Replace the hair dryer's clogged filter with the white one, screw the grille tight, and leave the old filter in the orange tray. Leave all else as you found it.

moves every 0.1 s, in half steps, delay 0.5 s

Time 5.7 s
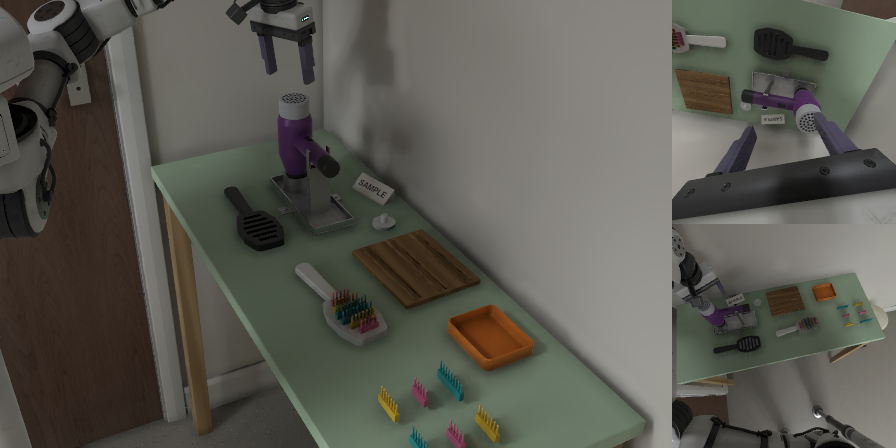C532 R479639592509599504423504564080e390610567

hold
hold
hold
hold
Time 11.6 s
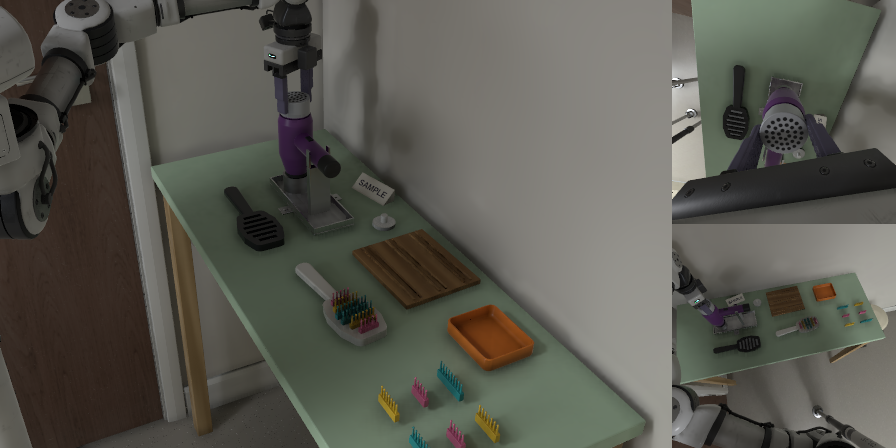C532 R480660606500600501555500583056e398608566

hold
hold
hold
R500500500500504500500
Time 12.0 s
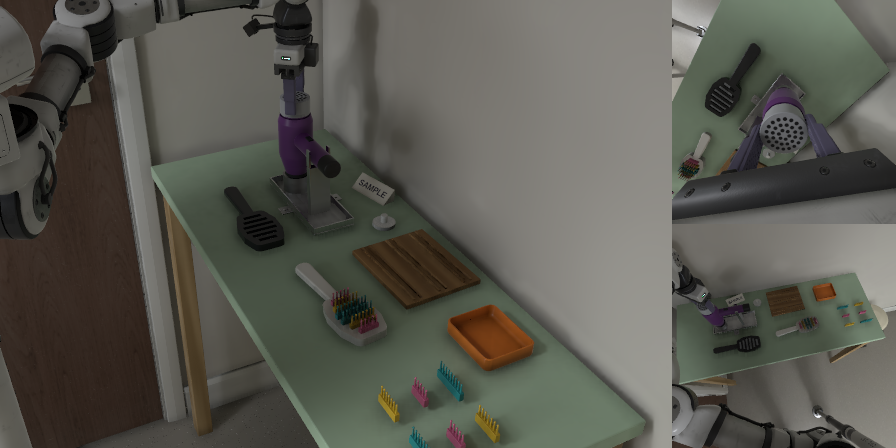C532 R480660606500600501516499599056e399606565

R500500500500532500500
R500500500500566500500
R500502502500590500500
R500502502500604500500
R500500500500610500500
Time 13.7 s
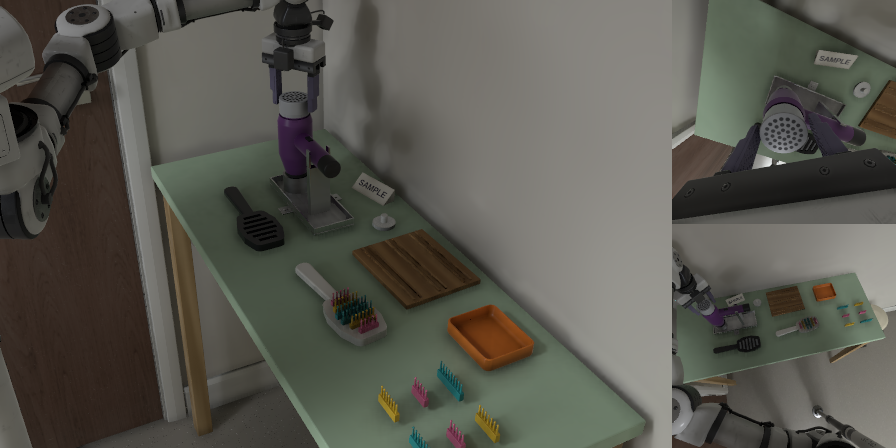C532 R480659606500600501582501443066e398612567

R498500500500610500500
R498500500500610500500
R500500500500610500500
R500500500500610502500
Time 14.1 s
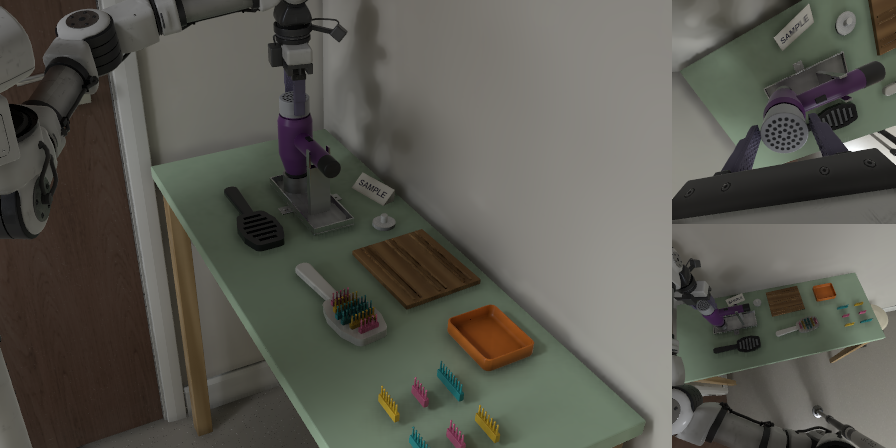C532 R480659606500600501516501401066e398614567

R500500500500610502500
R500500500500604500500
R500500500500592500500
R500500500500570500500
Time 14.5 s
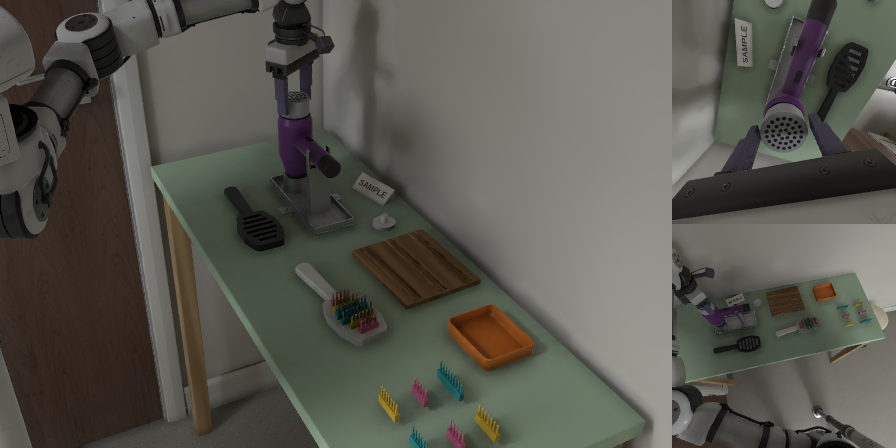C532 R480659606500600501440501420066e398616568

R500502500500546500460
R500502502500524500460
R500500502500508500460
hold
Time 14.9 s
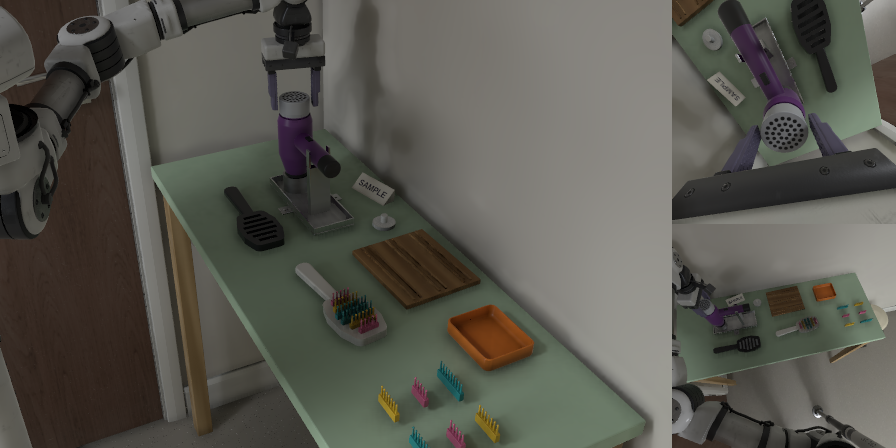C532 R480659606500600501401500486066e398617568

R500500500500500500460
R500500500500500500490
R500500500500500500490
R500500500500498500490
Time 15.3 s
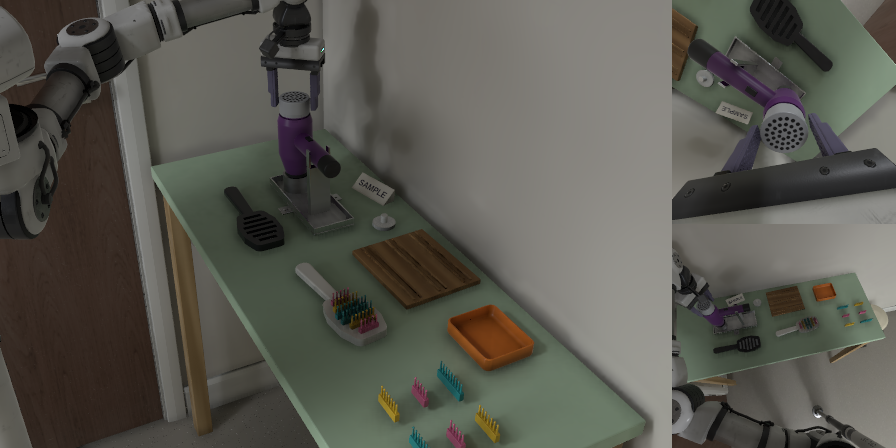C532 R480659606500600501403500523066e398618568

hold
R500500500500500500500
hold
hold
hold
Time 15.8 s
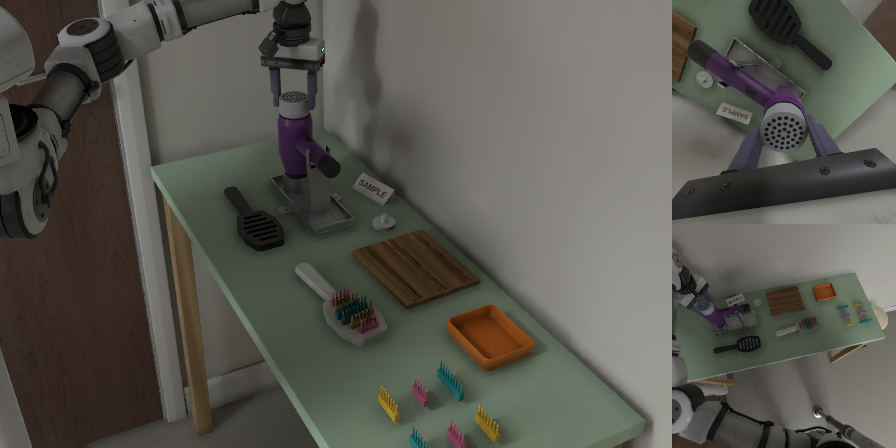C532 R480659606500600501403500524057e398618568

R500500500500478500500
R500500498500452500500
R498500498500428500500
R498500498500412500500
R500500498500398500500
R500500498498390500500
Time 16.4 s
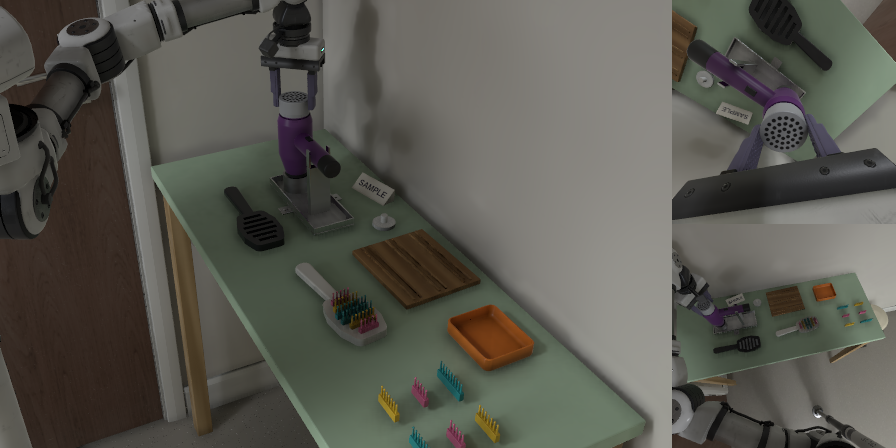C532 R480659606500600501403500522057e398618568

R500498498498388500500e504500500
R500498498500388500500
R500498498500388500500
R500498498498386500500
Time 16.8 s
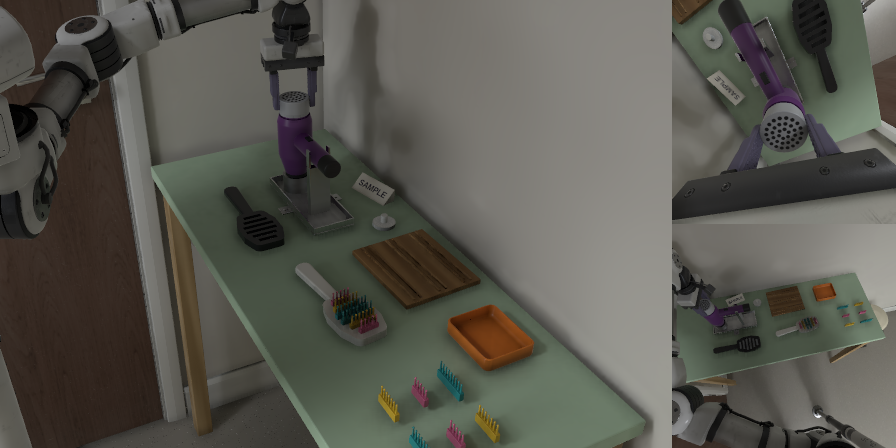C532 R479659606500600501406501467057e398617568

R502498498498386500500
R502498498500388500500
R502498496500388500500
R502498498500386500500
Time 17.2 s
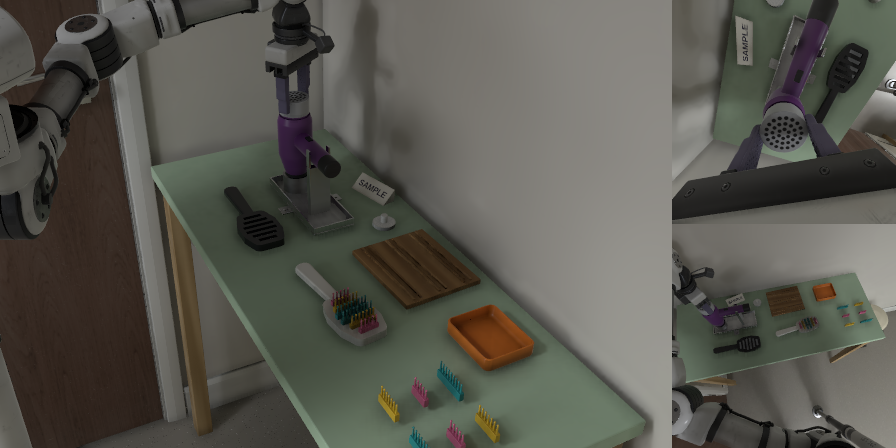C532 R479659606500600501459501409057e398616568

R502498498500386500500
R502498498500388500500
R502498498500388500500
R502498498500388500500
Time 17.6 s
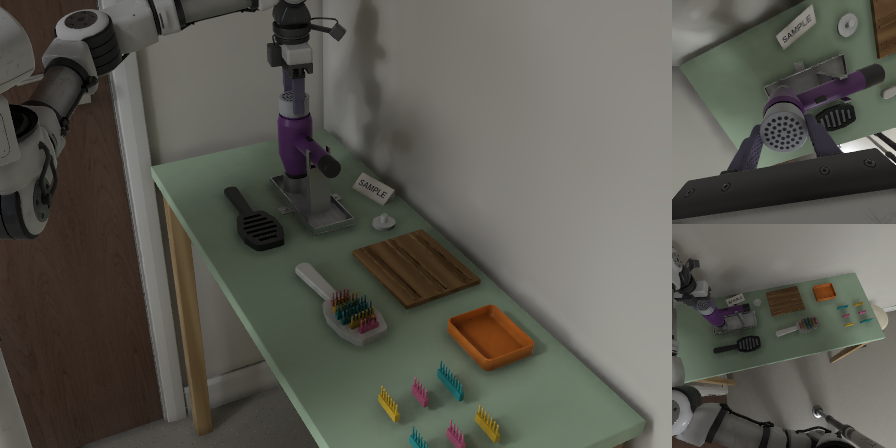C532 R479659606500600501539501408057e398614567

R502498498500388500500
R502498498500386498500
R502498498500386500500
R502498500500390500500
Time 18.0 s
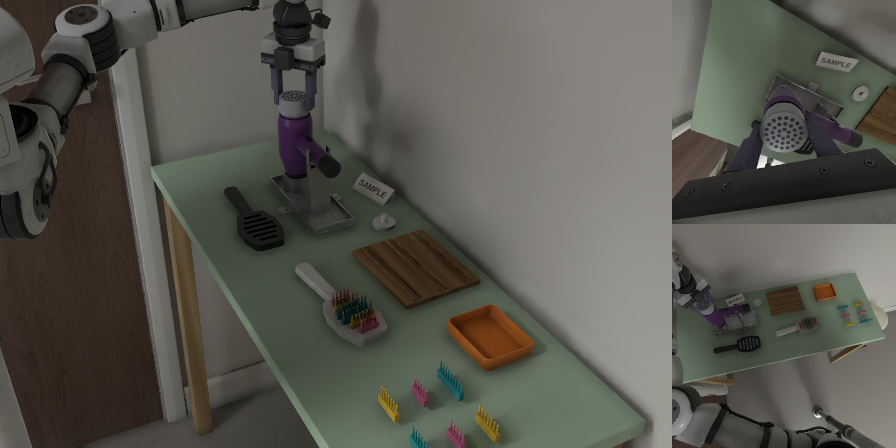C532 R479659606500600501594501467057e398612567

R502498500500400500500
R502498500500414500500
R500496500500436500500
R500496500500456500500
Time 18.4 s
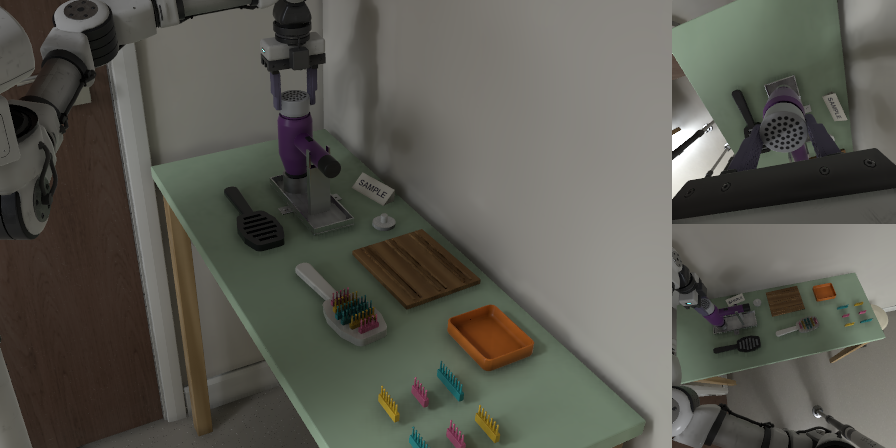C532 R479659606500600501588500547057e398609566

R500494500500476500500
R500494500
hold
hold
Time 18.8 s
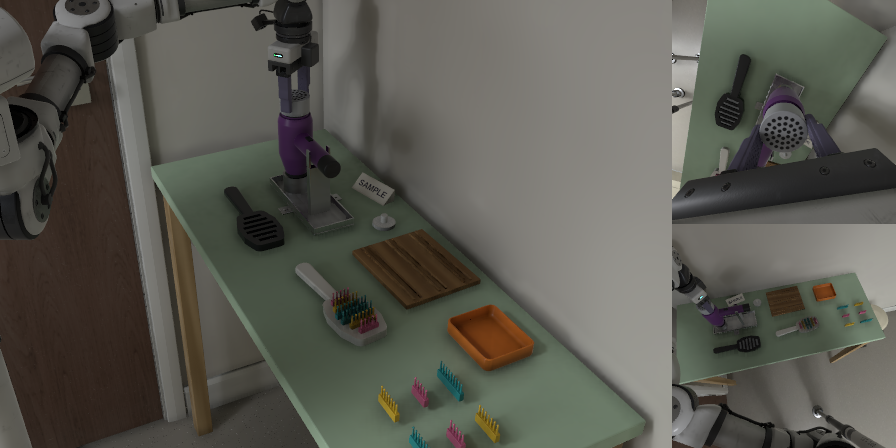C532 R480658606500600501539499592057e399607565

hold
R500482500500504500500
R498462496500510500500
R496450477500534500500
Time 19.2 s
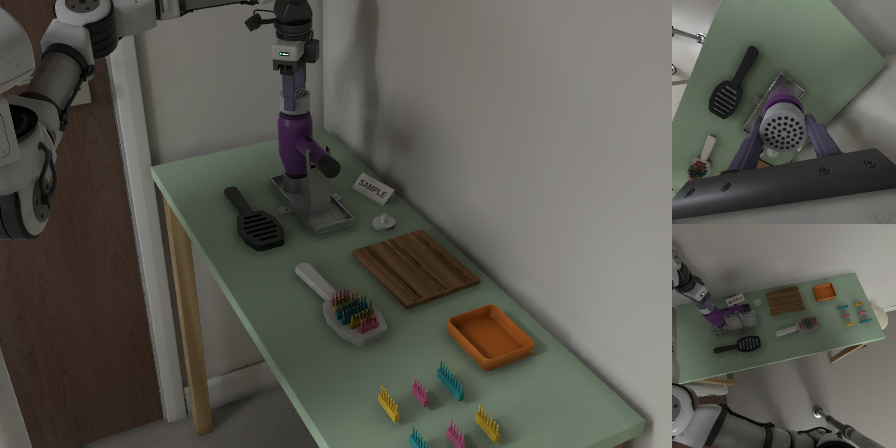C532 R480657606499600501525499597057e399605564

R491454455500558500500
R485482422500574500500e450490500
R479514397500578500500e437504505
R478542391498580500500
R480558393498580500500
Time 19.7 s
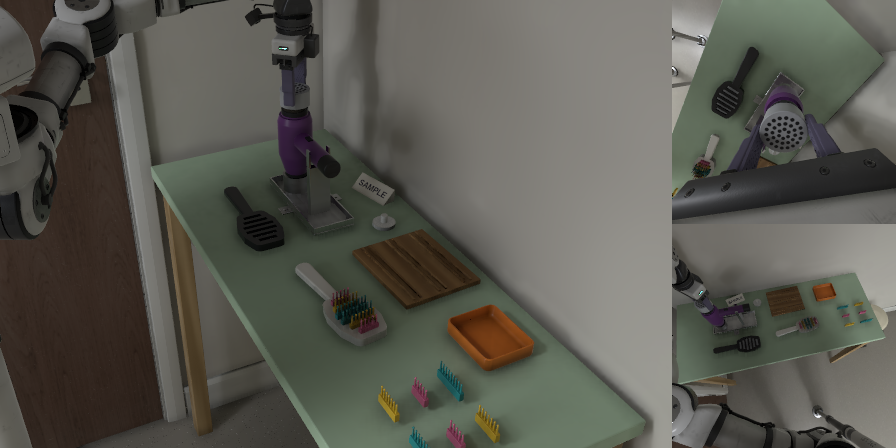C532 R480654606500600501528499596057e399604564

R479568397498580500500
R479572399498580500500
R481572399498580502500
R481572399500580502500
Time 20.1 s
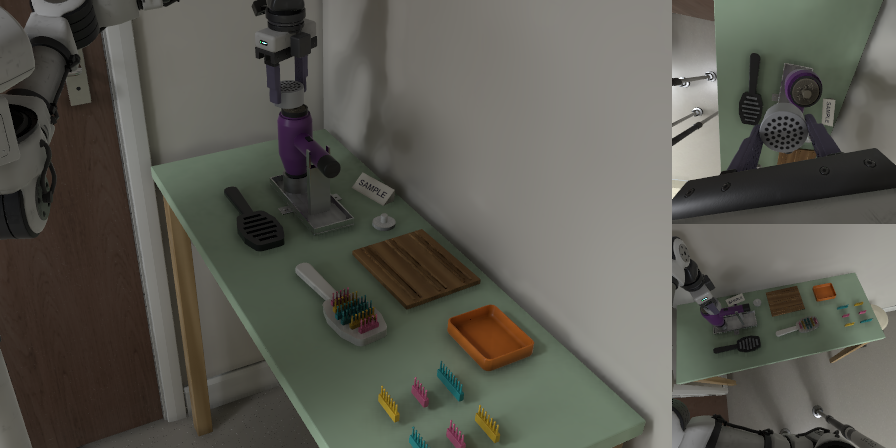C532 R477650591500600502570499571057e390601564

R481572401500580500500
R479570401498580500500
R481570401498578500500
R482572407500578500500
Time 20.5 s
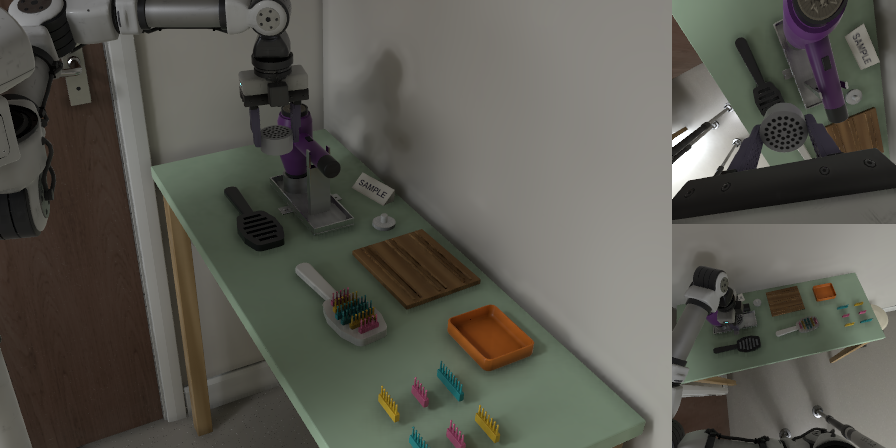C532 R472663569500600501598499520057e381607565

R487576436500570500500e515548510
R494576465500560500500
R498562486498538500500
R498542498500518500500
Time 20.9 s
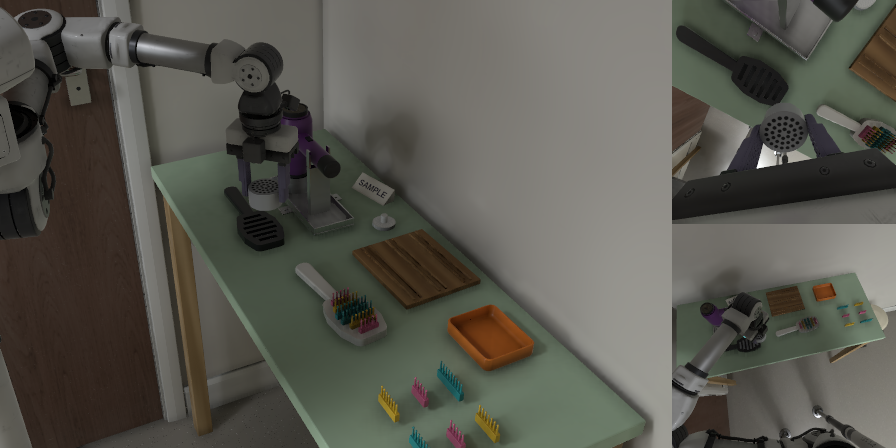C532 R468678548500600501593500462057e379615567

R500520502
hold
hold
hold
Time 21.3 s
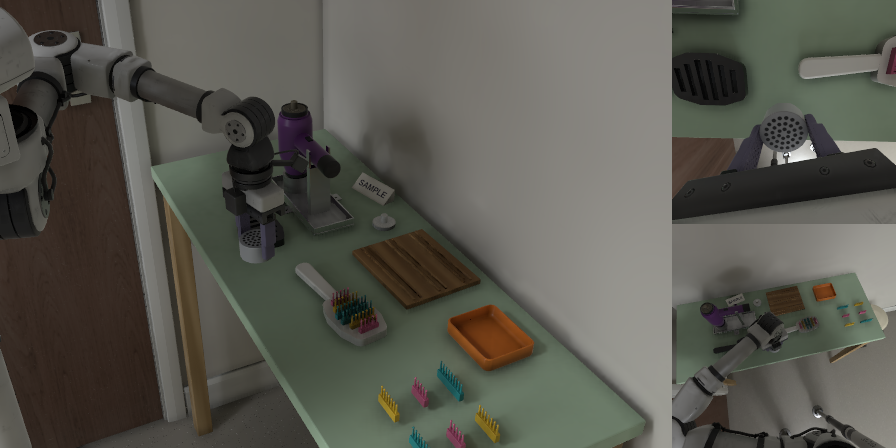C532 R465694533500600501562501421057e382624569

hold
R500500500
R500504500
R500510500
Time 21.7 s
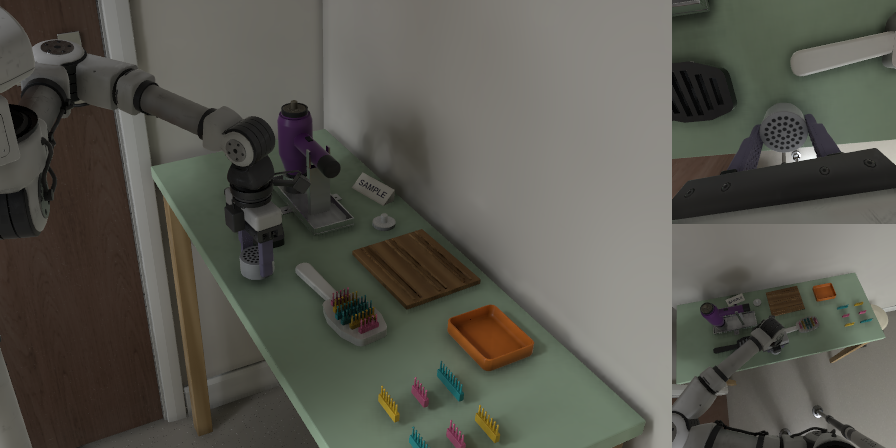C532 R465700533500600501555501416057e383627570

R500512500
R500512500
R500512500
R500512500
R500512500
R500500500
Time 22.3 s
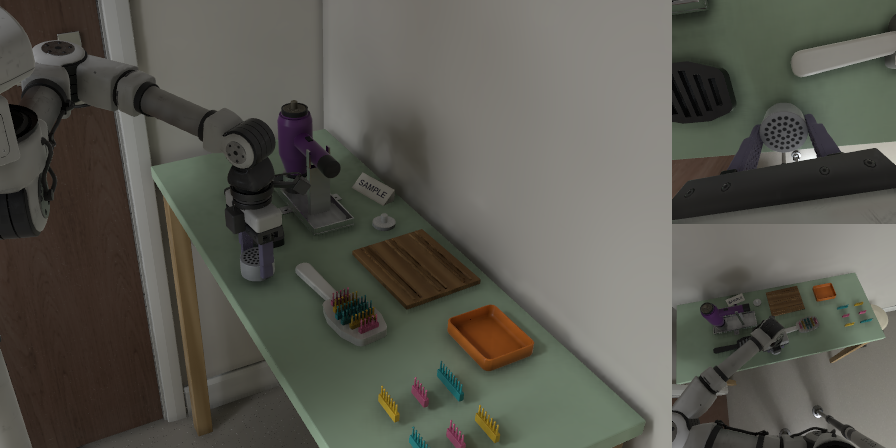C532 R465701533500600501555501417057e383628570

hold
hold
hold
hold
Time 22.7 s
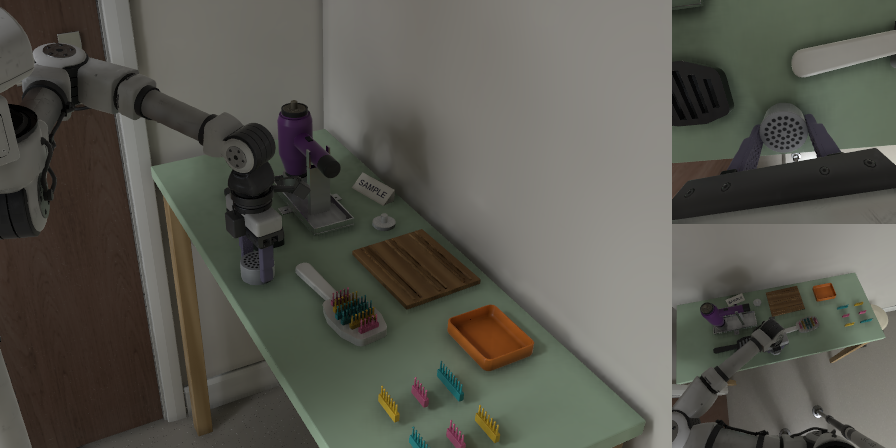C532 R465703533500600501555501417057e383629570

hold
R500500500500500500513
hold
hold
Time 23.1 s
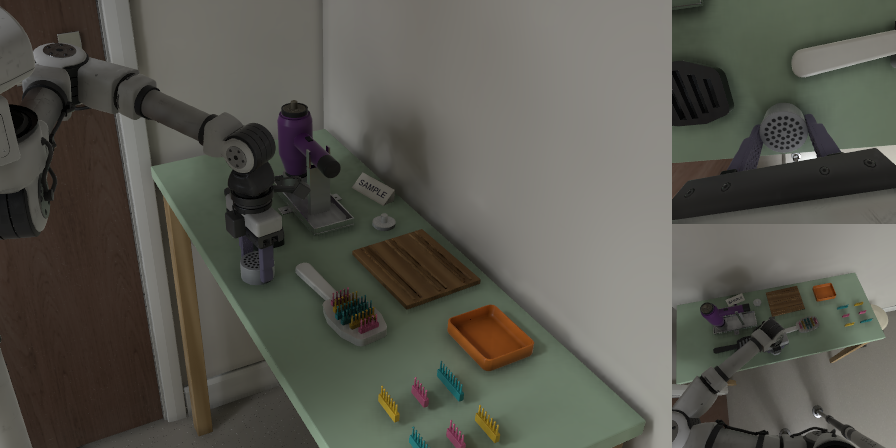C532 R465703533500600501555501417057e383629570

hold
hold
hold
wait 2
R500482500
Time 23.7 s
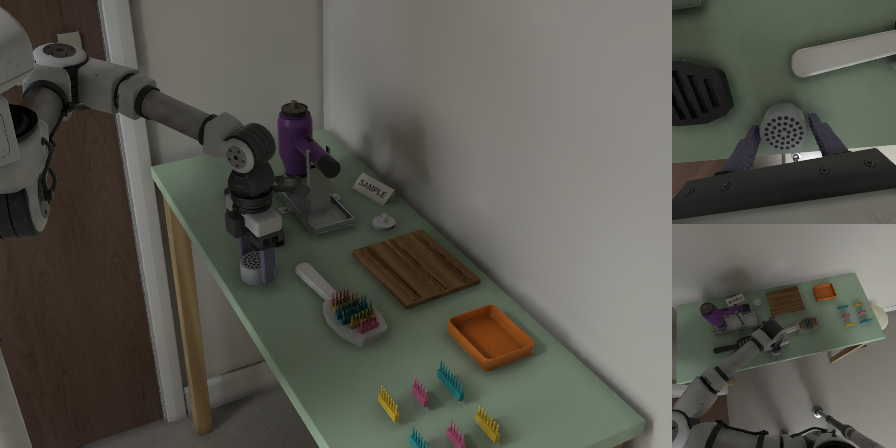C532 R465703533500600501555501417070e383629570

R500460504
R504436521509494493500
R509422543518490486497
R514420572524488483500
R517426599524486481500
R520432611525486479497
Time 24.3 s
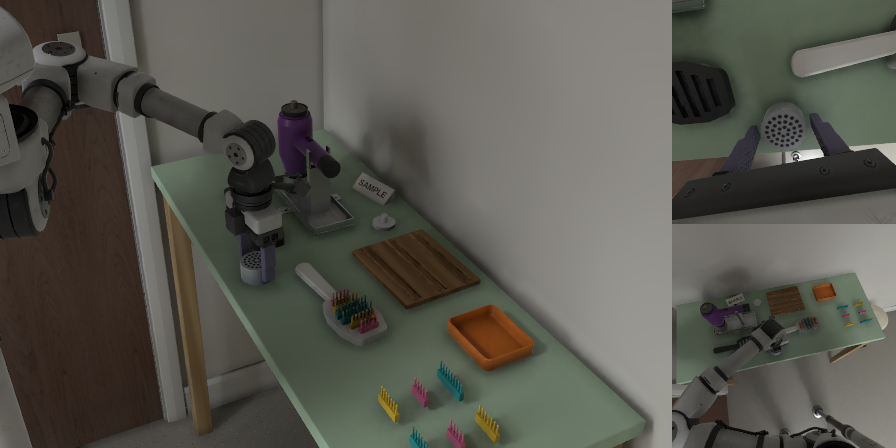C532 R465700533500600501555501417070e383628570

R522432611527486477494
R522430611527486475500
R520430611525486475500
R518430611525486475500
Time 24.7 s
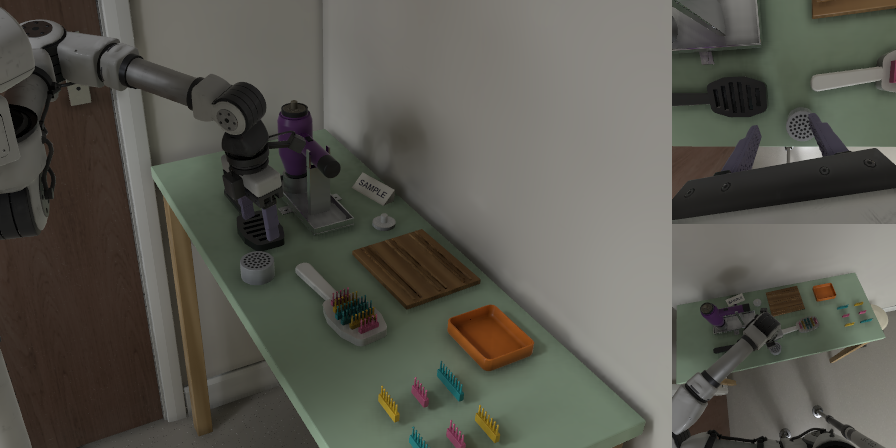C532 R467685544510598514561505421067e377619568

R520430609525488475495
R520430609523488474500
R518432607521488474500
R515438596521490474500
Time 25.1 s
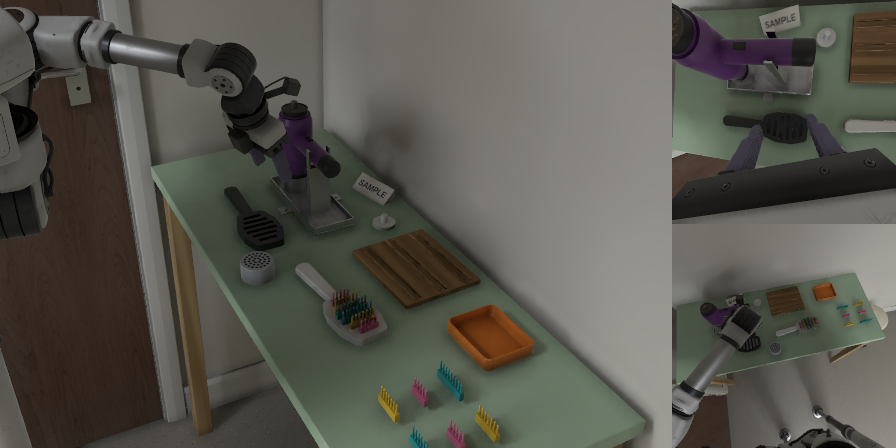C532 R472670568524591533570508429061e369613565

R513450580519492478500
R509484547514494483500
R506512519507496491500
R502518504
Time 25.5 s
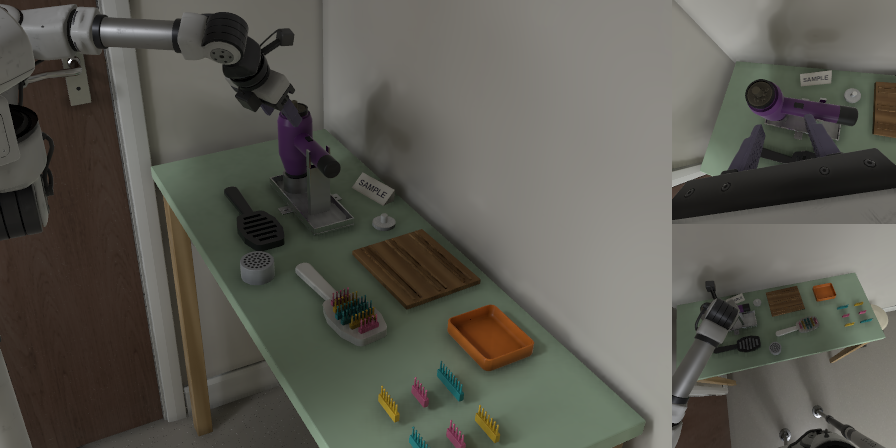C532 R476655591536579550578505437056e364611563

R502508500502500498500
R500502498
hold
hold
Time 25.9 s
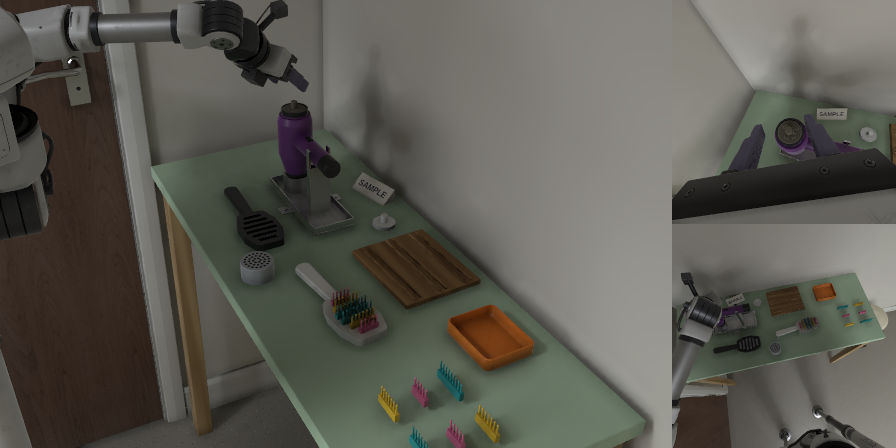C532 R478648605543567561581500442056e362613564

hold
hold
R505518507500500500478
R511536511500500500468
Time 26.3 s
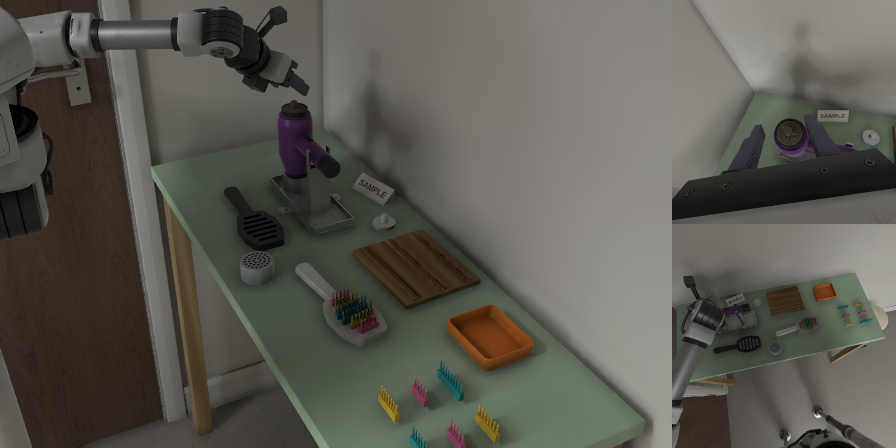C532 R479649605544565562581500442056e362615564

R511542509
R506534505
R502520502
hold
R500502500
R500500500500500500485
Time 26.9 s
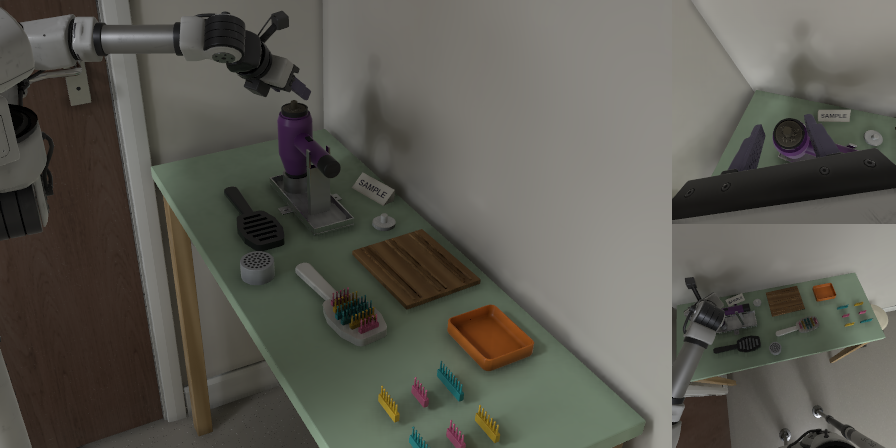C532 R480653606544566561581500442056e363617565

hold
hold
hold
R498500500500500500496
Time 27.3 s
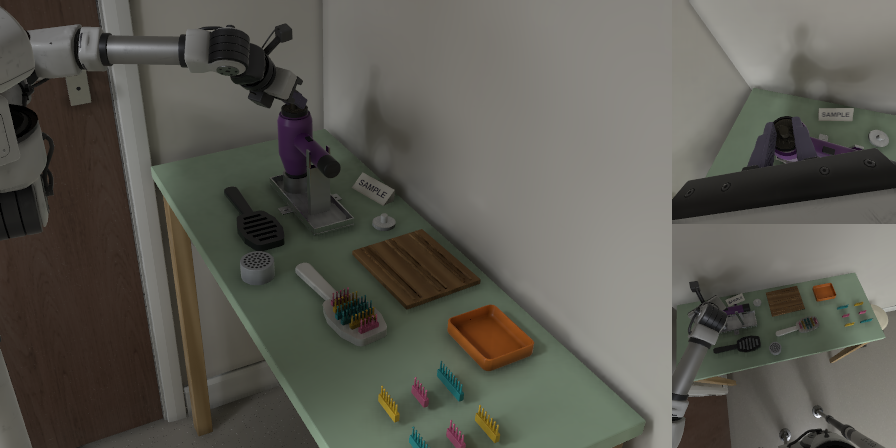C532 R481658607544566561581500442024e364620565

hold
R500500500
hold
hold
R500486500
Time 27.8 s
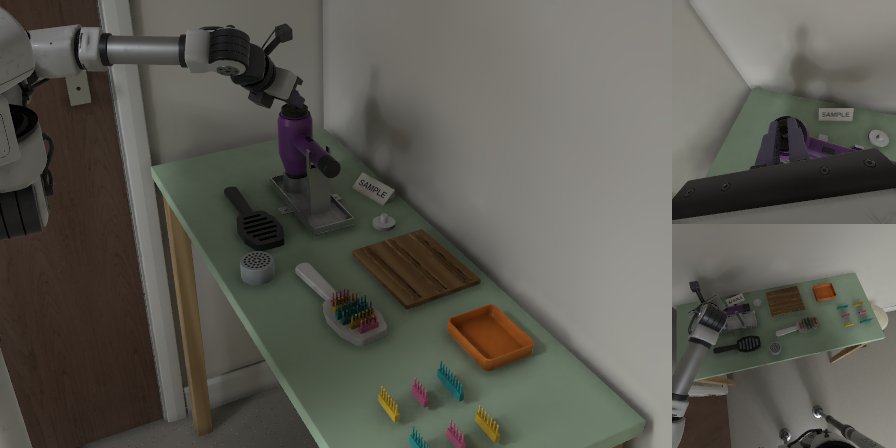C532 R481658607544566561581500442012e364620565

R500468500
R500440498498504500500
R505420492498508502500
R517416470498512502500
R534432445498516502500
R549476423498516502500
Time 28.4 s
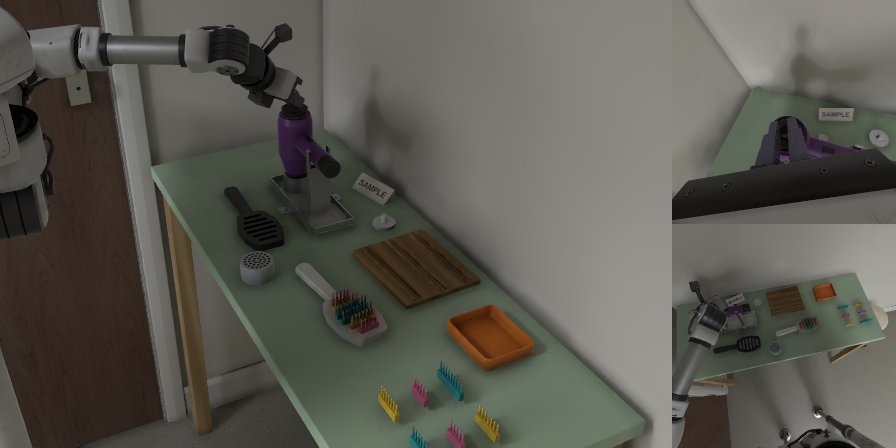C532 R481657607544565561581500442011e364620565

R563520408498514502500
R567544401500514502500
R567546401500514502500
R567544401498514502500
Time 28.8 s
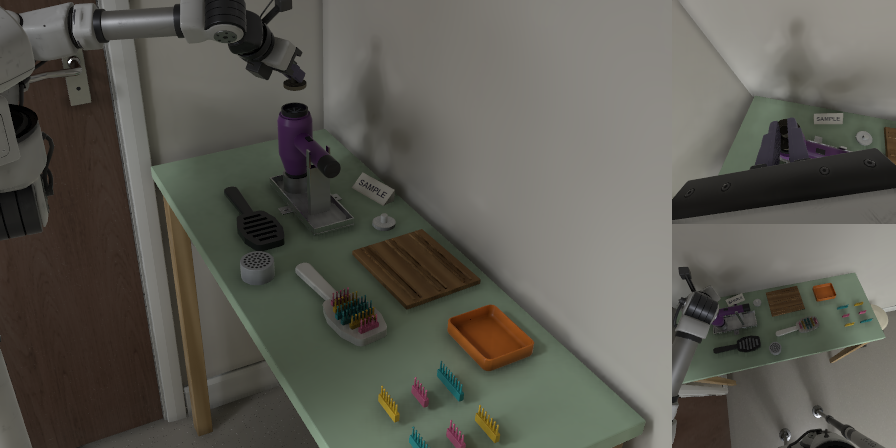C532 R482642604546567558578500438011e364612564

R567546401498514500500
R568546399500514500500e578506505
R568544399500514500500e585506499
R567542401498514500500e587510496
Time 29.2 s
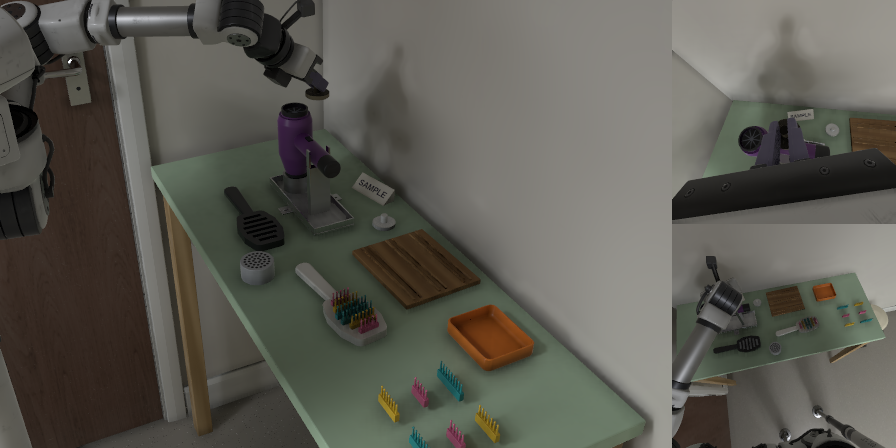C532 R494643586551568552571500429011e373610565

R565544401498514500500
R565544401500514500500
R566544399500514500500
R567544401500512500500
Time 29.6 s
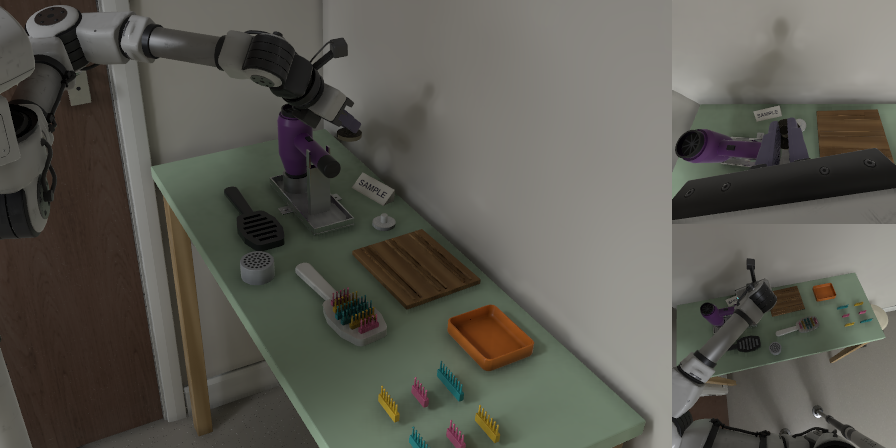C532 R508652565556569546563500423011e389612567

R567544401500514498500
R565544401500514498500
R565542401500514498500e589524458
R565542401500514498500e588524451
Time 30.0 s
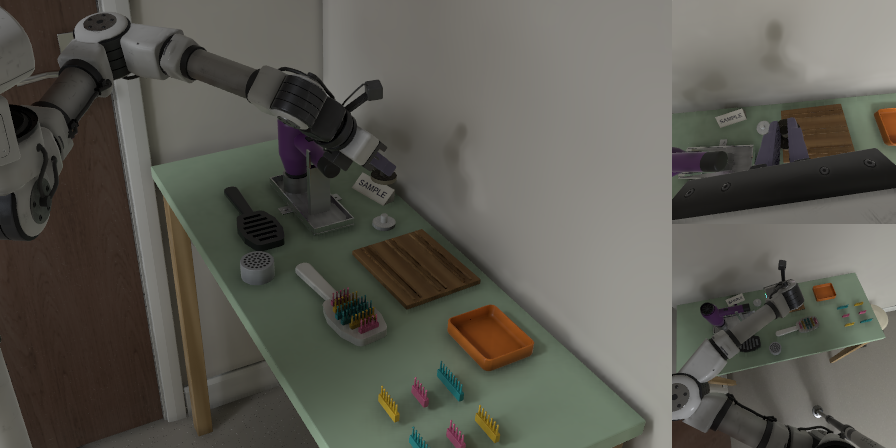C532 R522662544560569540555500417011e408615566

R565544401500514498500e584530447
R565544401500514496500e579534444
R563544404500514496500e575534438
R551548421502512496500
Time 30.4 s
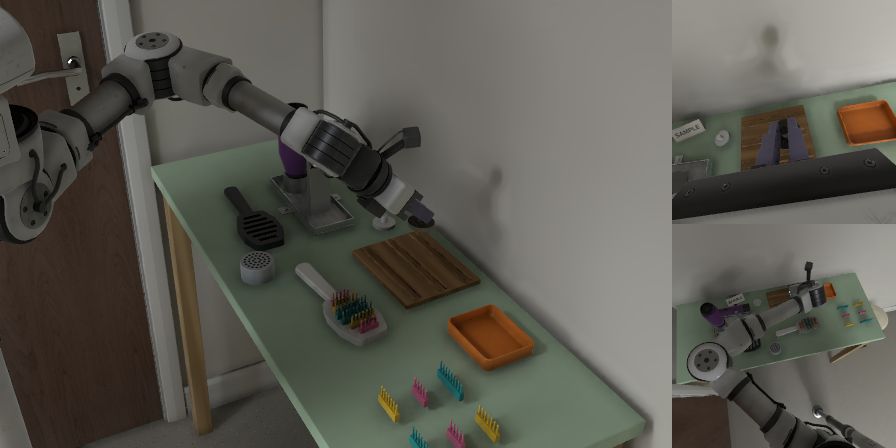C532 R536671522564568534547500412011e428622560

R536552444502510498500
R519546472500508498500
R507536491
R500520502
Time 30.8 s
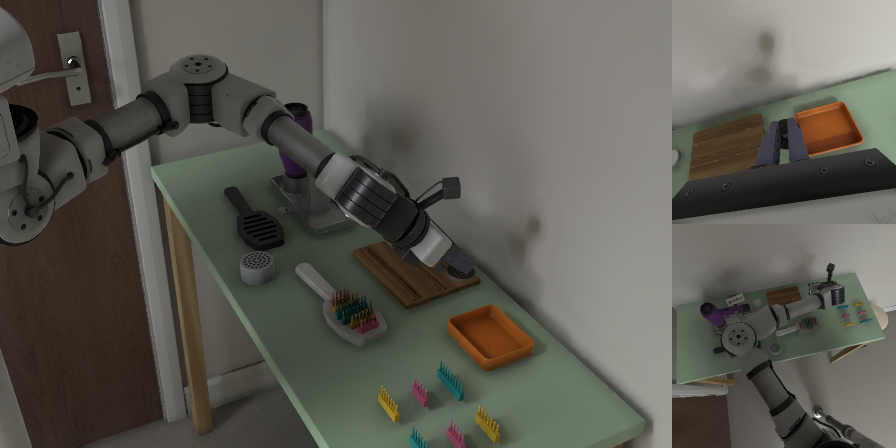C532 R550680501569567528538500407011e447627549

hold
hold
hold
R500502500
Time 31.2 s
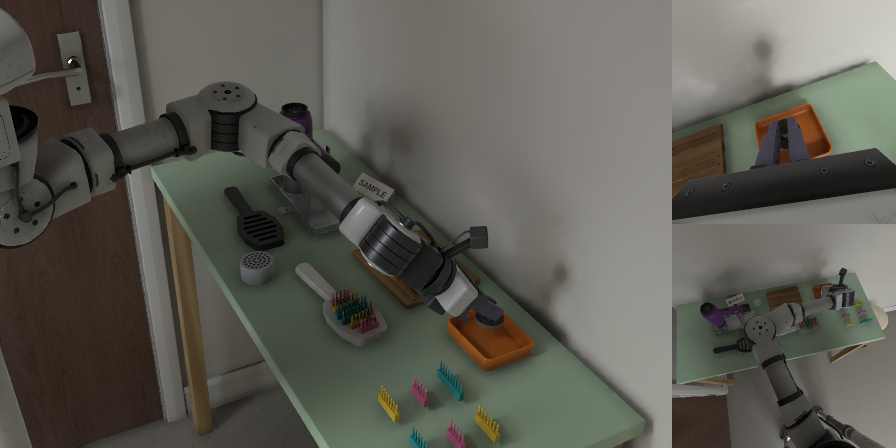C532 R559691488571566524531500405011e456634540

R500506500
R500510500
R500512500
R500512500
R500512500
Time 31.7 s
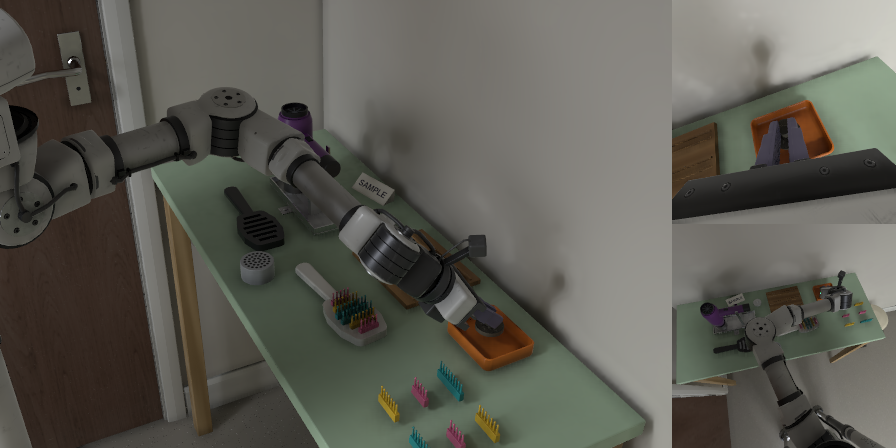C532 R559693489572566523530500405011e456636540

R500510500
R500510498
R500512500
R500512500
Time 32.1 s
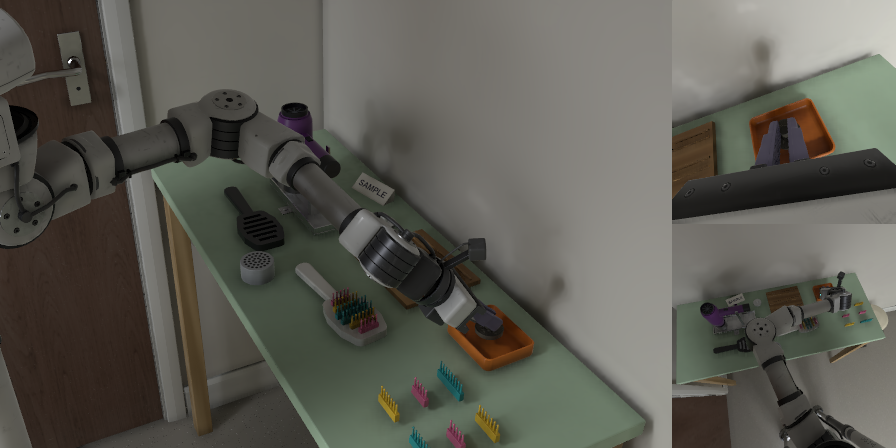C532 R559695489572566523531500405011e456637540

R500510500
R500510500
R500512500
R500512500
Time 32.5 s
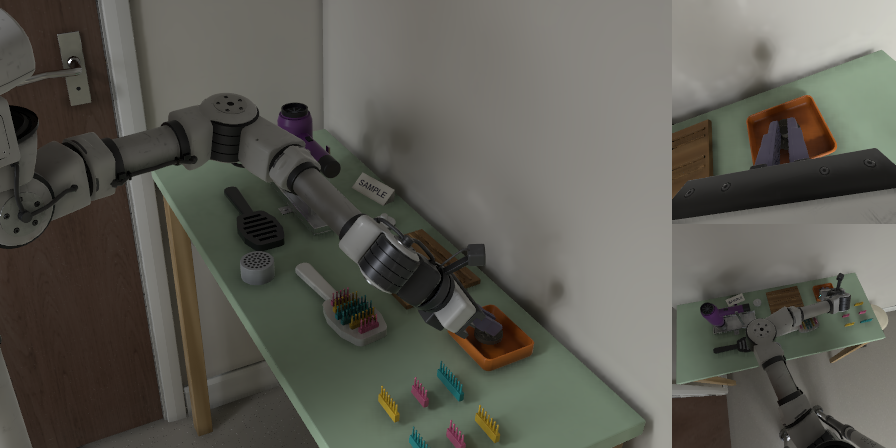C532 R559697489572566523530500405011e456639540

R500500500
hold
hold
hold
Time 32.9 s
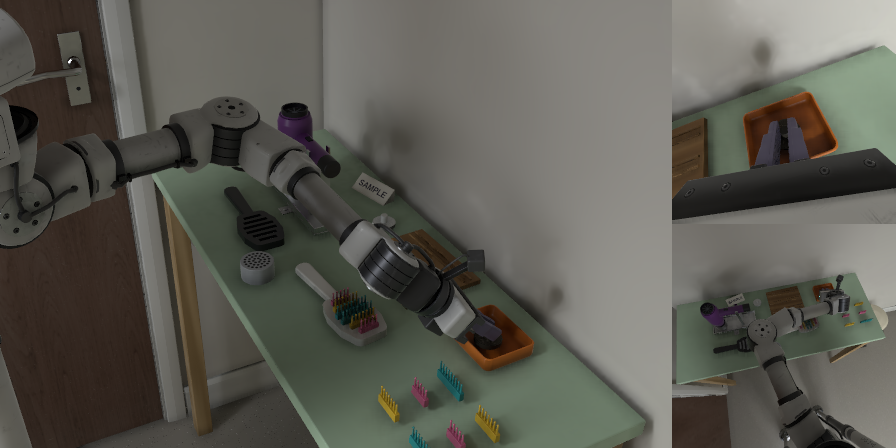C532 R559699488572566523530500405011e456640540

hold
hold
R500500500500500500512
hold
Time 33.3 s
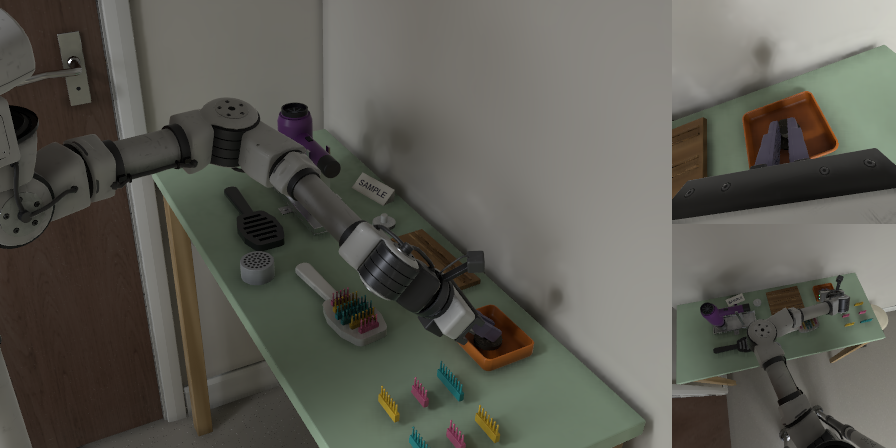C532 R559700488572566523530500405011e456640540

hold
hold
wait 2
R498480500500498500500
R495460506498494502503
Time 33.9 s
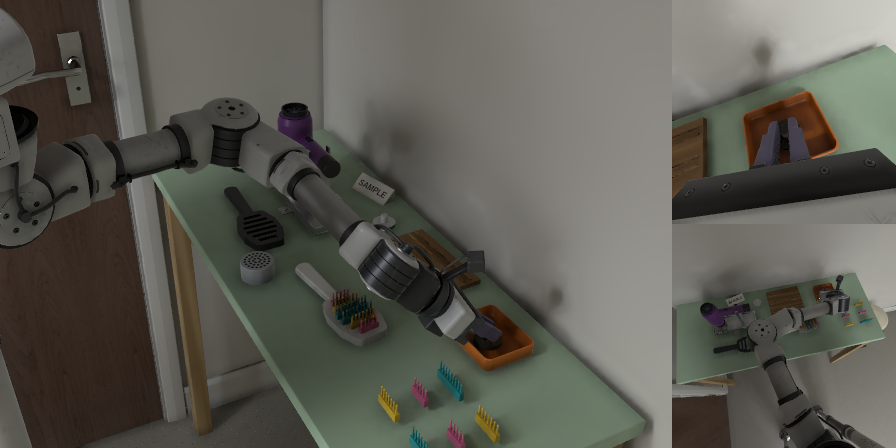C532 R559700488572566523530500405020e456640540

R486450533493480507500
R473454563490464513508
R459472594490454515500
R449490613490452515505
R446498625493450511500
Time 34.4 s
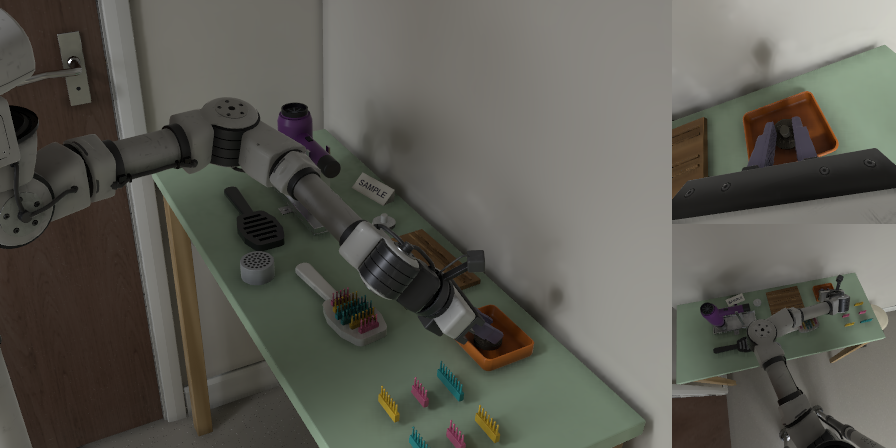C532 R559698488572566523531500405023e456640540

R446498627497450510505
R444498625501450508500e467482526
R444498625504448504505
R444496625506448503500
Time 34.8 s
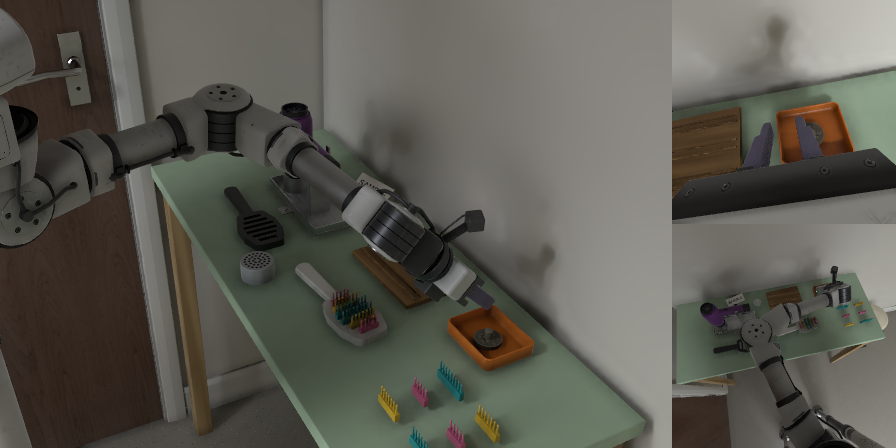C532 R553689500560572534552498414031e453635543

R446494625508448501504
R446496625512450499500
R446498621514452498504
R452504605517456496500
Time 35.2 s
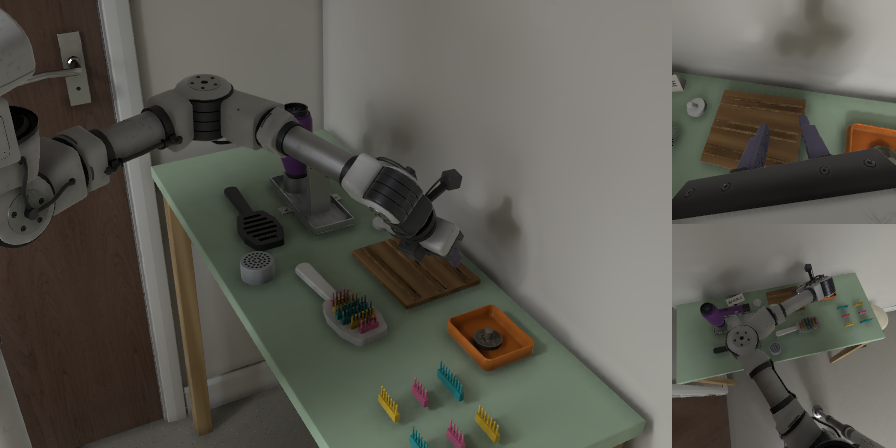C532 R542689527539577550579499438041e445633550

R463512580517462496500
R479524546512474497500
R492528515508486499500
R498520500
